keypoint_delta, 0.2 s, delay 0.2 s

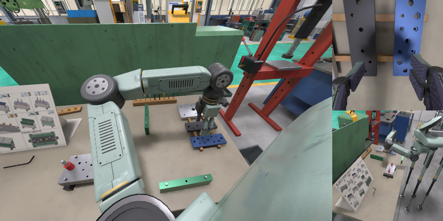R 169 407 343, 0 100 0, 15 0 -99, 72. Base. Camera 505, 0 67 74, 100 0 0

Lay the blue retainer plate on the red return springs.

R540528466501500500501499500 B500500500
